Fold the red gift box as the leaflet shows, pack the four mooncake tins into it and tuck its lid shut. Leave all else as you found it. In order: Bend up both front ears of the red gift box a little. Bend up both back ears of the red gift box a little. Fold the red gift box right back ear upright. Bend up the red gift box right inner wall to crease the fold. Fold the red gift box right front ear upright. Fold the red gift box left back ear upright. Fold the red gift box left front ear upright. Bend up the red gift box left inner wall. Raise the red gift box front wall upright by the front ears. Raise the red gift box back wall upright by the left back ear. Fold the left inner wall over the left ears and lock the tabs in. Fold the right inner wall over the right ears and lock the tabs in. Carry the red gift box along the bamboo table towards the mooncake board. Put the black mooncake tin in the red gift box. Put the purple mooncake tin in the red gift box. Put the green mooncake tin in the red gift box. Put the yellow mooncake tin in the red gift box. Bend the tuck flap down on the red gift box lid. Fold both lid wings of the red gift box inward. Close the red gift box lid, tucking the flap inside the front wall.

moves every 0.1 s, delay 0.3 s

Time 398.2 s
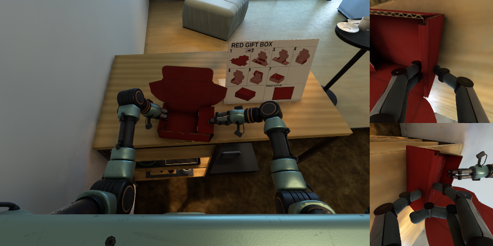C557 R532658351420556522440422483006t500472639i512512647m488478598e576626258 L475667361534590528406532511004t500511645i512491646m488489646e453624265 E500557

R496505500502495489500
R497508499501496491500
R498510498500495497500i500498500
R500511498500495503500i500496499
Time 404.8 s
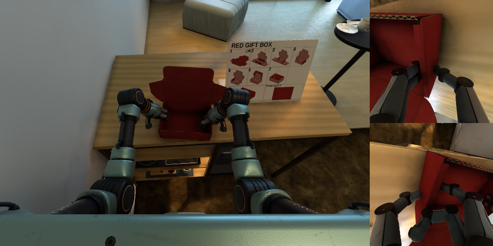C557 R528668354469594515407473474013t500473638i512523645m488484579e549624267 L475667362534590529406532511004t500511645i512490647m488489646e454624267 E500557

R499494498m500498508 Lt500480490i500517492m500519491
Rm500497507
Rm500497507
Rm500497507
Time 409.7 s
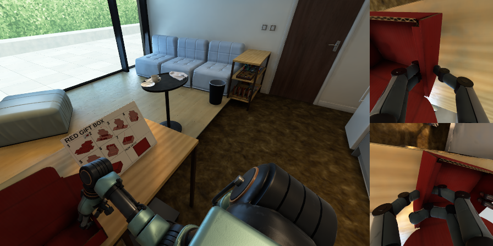C536 R418662318470593480467470411001t500470639i512498636m488478597e498631286 L380663280497590544436532430004t500511645i512490647m488489646e444631209 E446536

B500477501
B500473502
B500470502
B500466502
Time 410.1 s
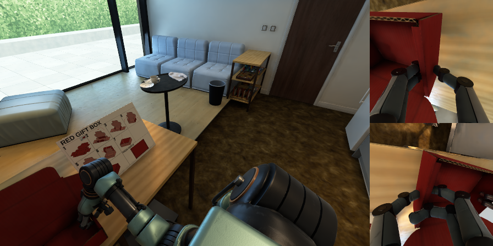C536 R418662318470593480466470411001t500470639i512498636m488478597e498631287 L380663280497590544436532430004t500511645i512490647m488489646e444631209 E446536

B500461502
B500457503
B500455503
B500452503
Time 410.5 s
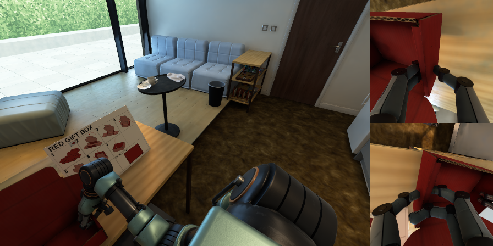C536 R418662318470593480467470411001t500470639i512498636m488478597e498631287 L380663280497590544436532430004t500511645i512490647m488489646e444631209 E446536

B499449503
B499446503
B500442504
B500440504
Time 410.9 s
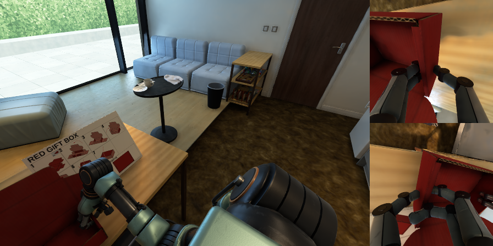C536 R418662318470593479467469411001t500470639i512498636m488478597e498631286 L380663280497590544436532430004t500511645i512490647m488489646e444631209 E446536

B500438504
B500435504
B500433504
B500433504
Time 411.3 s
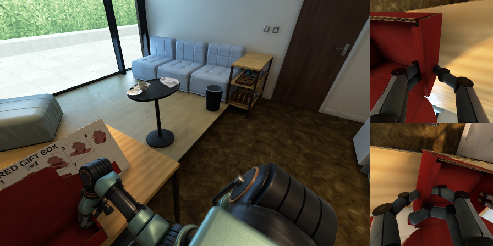C536 R417662318470593479467469411001t500470639i512498636m488478597e498631286 L380663280497590544436532430004t500511645i512490647m488489646e444631209 E446536

B500430504
B500427504
B500428504
B500428505
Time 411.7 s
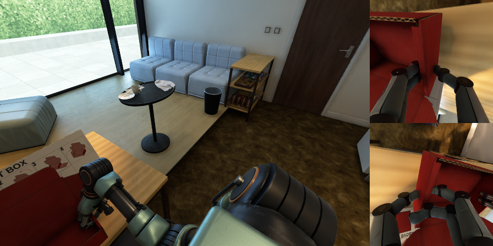C536 R417662318470593479467469411001t500470639i512498636m488478597e498631286 L380663280497590544436532430004t500511645i512490647m488489646e444631209 E446536

B500427505
B500425505
B500426504
B500425504
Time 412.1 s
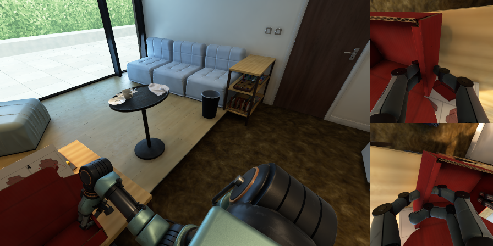C536 R417662318470593479467469411001t500470639i512498636m488478597e497631286 L380663280497590544436532430004t500511645i512490647m488489646e444631209 E446536

B500425505
B500426505
B500426505
Lt500481491m500520489 B500429504
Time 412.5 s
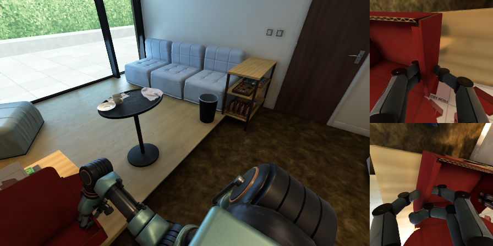C536 R418662318470593479467469411001t500470639i512498636m488478597e498631286 L380663280497590544436532430004t500511645i512490647m488489646e444631209 E446536

B500430504
B500433504
B500434504
B499436504
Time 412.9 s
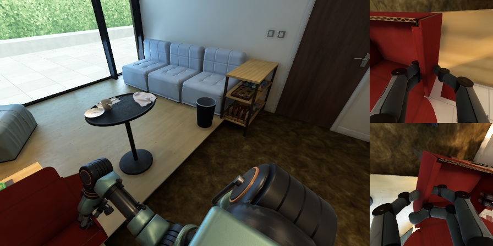C536 R417662318470593479467469411001t500470639i512498636m488478597e498631286 L380663280497590544436532430004t500511645i512490647m488489646e444631209 E446536

B499436504
B500440504
B500442504
B500446503
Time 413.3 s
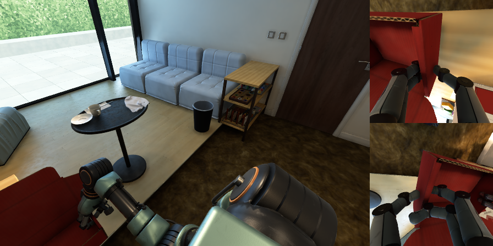C536 R418662318470593479467469411001t500470639i512498636m488478597e498631286 L380663280497590544436532430004t500511645i512490647m488489646e444631209 E446536

B500449503
B500451503
B500455503
B500458503
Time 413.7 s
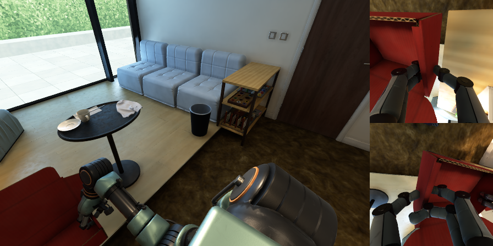C536 R417662318470593479467469411001t500470639i512498636m488478597e497631286 L380663280497590544436532430004t500511645i512490647m488489646e444631208 E446536

B500461502
B500464502
B500469502
B500474502
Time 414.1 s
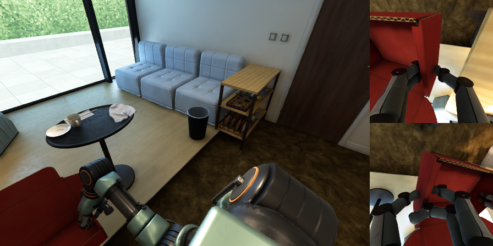C536 R417662318470593479467469411001t500470639i512498636m488478597e497631286 L380663280497590544436532430004t500511645i512490647m488489646e444631209 E446536

B500477501
B500481501
B500485501
B500489501
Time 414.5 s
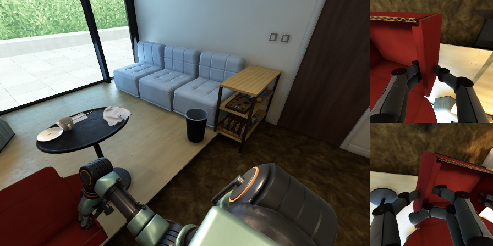C536 R417662318470593479467469411001t500470639i512498636m488478597e497631286 L380663280497590544436532430004t500511645i512490647m488489646e444631208 E446536

B500493500
hold
hold
R500499498500500500500 L500499498
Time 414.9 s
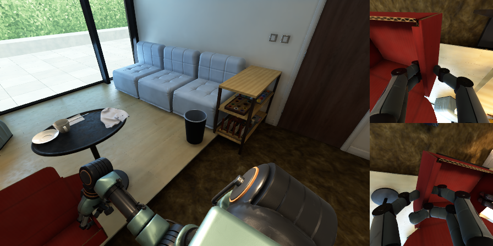C536 R417662318470593479467469411001t500470639i512498636m488478597e497631286 L380663280497590544436532430004t500511645i512490647m488489646e444631209 E446536

L500499499500500500500 E508500
L501499500 E528501
E557503
E589505
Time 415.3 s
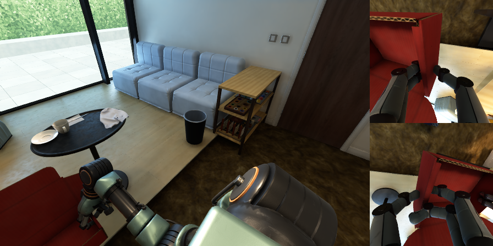C536 R417662318470593480466470411001t500470639i512498636m488477597e498631286 L380663280497590544436532430004t500511645i512490647m488489646e444631209 E446536

E618507
E639508
E652509
E655509
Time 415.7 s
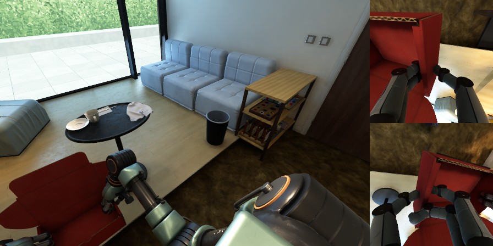C536 R438662333466593486449470420001t500470639i512498636m488477597e510631286 L394663304506590543423532444004t500511645i512490646m488489646e442631221 E457536

E648508
E630507
E605506
E573504
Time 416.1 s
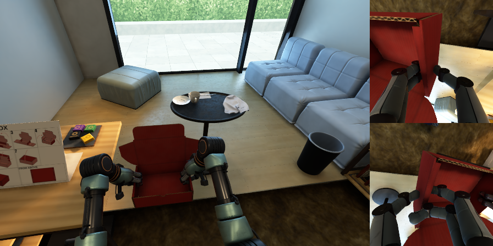C539 R514661351465593509411470466001t500470639i512498636m488477597e544630270 L461662353530590531405532501004t500511645i512490646m488489646e451630258 E494538

hold
hold
hold
hold
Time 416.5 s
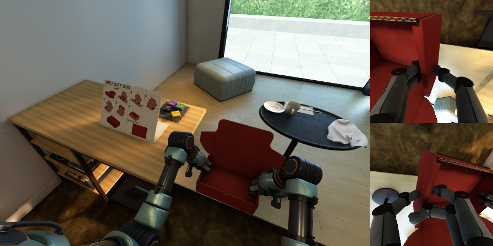C540 R572660330473593525406470512001t500470639i512498636m488477597e560629244 L527661357542590513417532546004t500511645i512490646m488489646e473629279 E522540

hold
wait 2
B500499501
B503496507
B506493516
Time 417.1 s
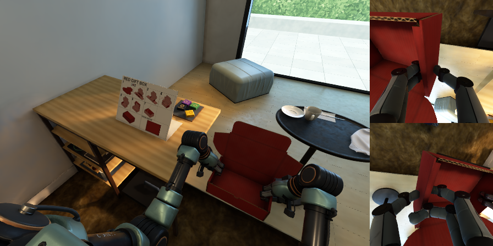C540 R578660326475593526406470518001t500470639i512498636m488477597e561629241 L535661356542590511420532551004t500511645i512490646m488489646e476629280 E526540

B510489525
B513485534
B517481542
B520478549
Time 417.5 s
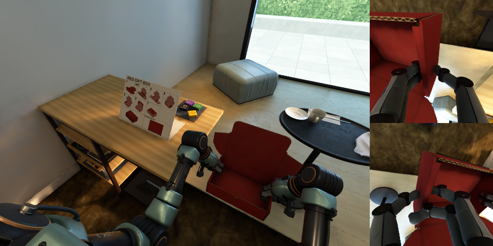C540 R579660326475593526406470518001t500470639i512498636m488477597e561629241 L535661356542590511420532551004t500511645i512490646m488489646e476629281 E526540

B523475557
B525473563
B528470569
B530469572
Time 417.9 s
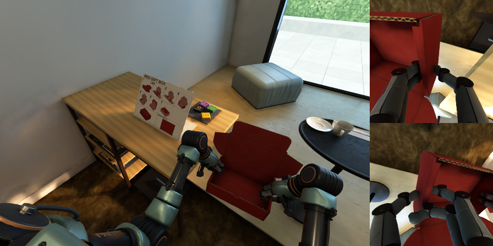C540 R579660326475593526406470518001t500470639i512498636m488477597e560629240 L535661356542590511420532551004t500511645i512490646m488489646e476629281 E526540

B532467577
B532467578
B532467579
B533466581
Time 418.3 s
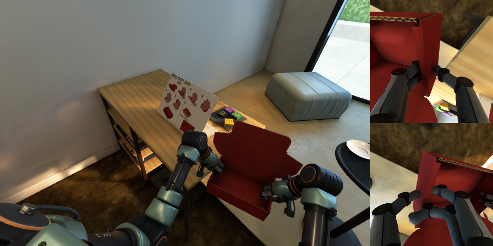C540 R579660326475593526406470518001t500470639i512498636m488477597e559629239 L535661356542590511420532551004t500511645i512490646m488489646e476629281 E526540

B532466580
B531468576
B530469573
B529469571
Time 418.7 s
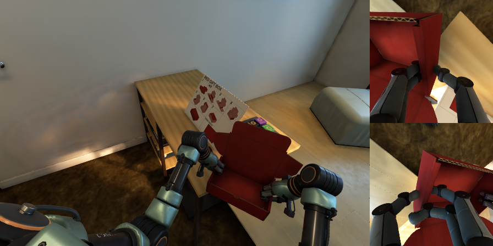C540 R578660326475593526406470518001t500470639i512498636m488477597e559629239 L535661356542590511420532551004t500511645i512490646m488489646e476629281 E526540

B525473563
B524475559
B521477553
B517481544
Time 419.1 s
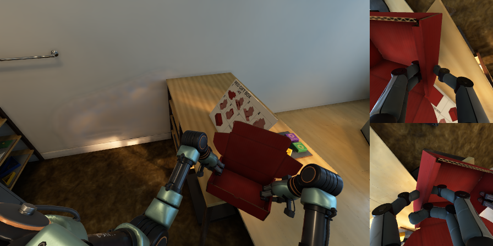C540 R578660326475593526406470518001t500470639i512498636m488477597e559629239 L535661356542590510420532551004t500511645i512490646m488489646e475629280 E526540

B514484536
B511488527
B507492518
B503496509
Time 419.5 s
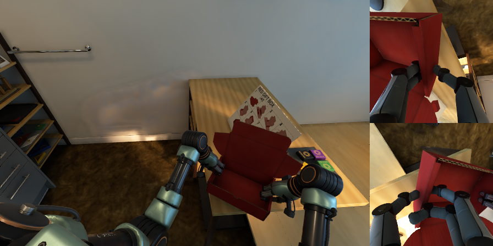C540 R578660325475593526406470518001t500470639i512498636m488477597e559629239 L534661356542590510420532551004t500511645i512490646m488489646e475629280 E526540

hold
hold
R499499499500500500500 L499499499500500500500 E497502
E479515
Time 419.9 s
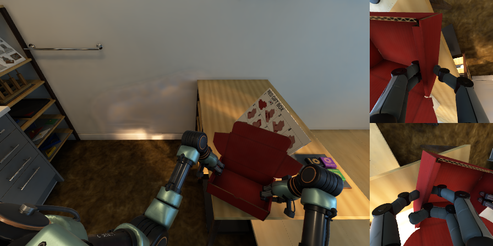C540 R578660325475593526406470518001t500470639i512498636m488477597e560629240 L534661355542590510420532551004t500511645i512490646m488489646e475629280 E526540

E450534
E423552
E411559
E421552
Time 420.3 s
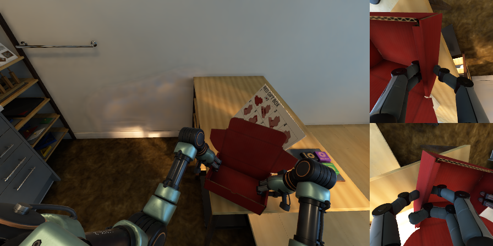C542 R574659329474593525406470514000t500470639i512498636m488477597e560628244 L529661357541590512417531547004t500511645i512490646m488489646e474629280 E523542

E450533
hold
hold
hold
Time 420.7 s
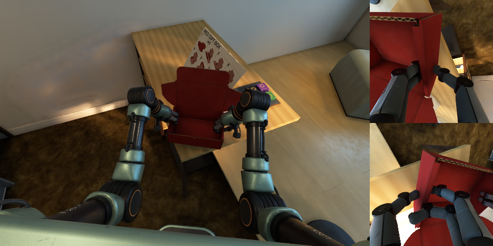C555 R534654350467593515407470481000t500470639i512498636m488477597e550623265 L482655361535590526406531516004t500511645i512490646m488489646e457623269 E503555

hold
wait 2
R503504504 L503504504
R506511508 L506511509
R507517510 L507517510
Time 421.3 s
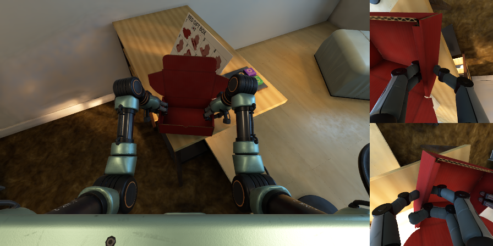C557 R528654352466593513408470476000t500470639i512498636m488477597e548622268 L475655360533590527406531511004t500511645i512490646m488489646e455623267 E500557

R506519509m500502501 L506519509
R504518505m500503502 L503518505
R501514501m500504502 L501514501
R500510499m500501501 L500510499
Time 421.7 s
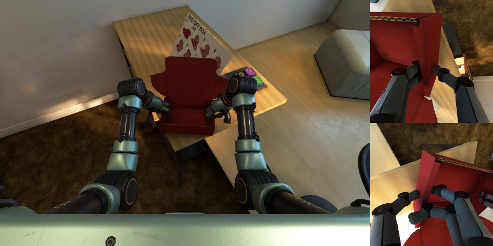C557 R530658356466593513408470476001t500470639i512497636m488477597e551622270 L477660364533590527406531511004t500511645i512490646m488489646e456621269 E500557

R500508498m500499500 L500507499
R502509498m500498499
R503513498m500498499 L500501499
R503518498m500497498
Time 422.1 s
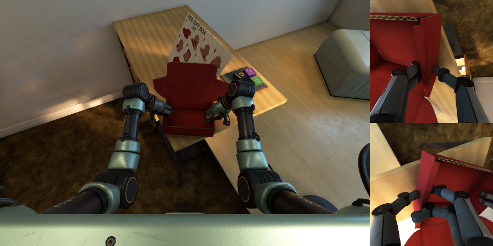C557 R531665357466593513408470476002t500470639i512497636m488480598e553622271 L478666365533590527406531511004t500511645i512490647m488489646e455621270 E500557

R503522498m500495500
R504524498m500493501 L500501501500500500500
R505524498m500493500
L500503502t500482491i500518491m500521489
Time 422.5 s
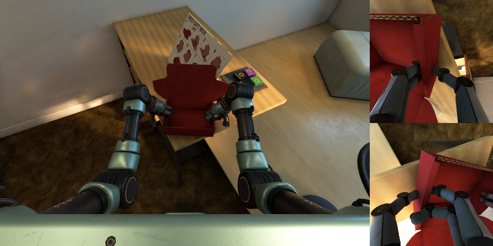C557 R531667359467593515408471476002t500468639i512496634m488480595e553622272 L479667367534590528406532511004t500511645i512490647m488489646e456621272 E500557

hold
hold
L500502502
R506522498 Lt500486494i500514493m500516492
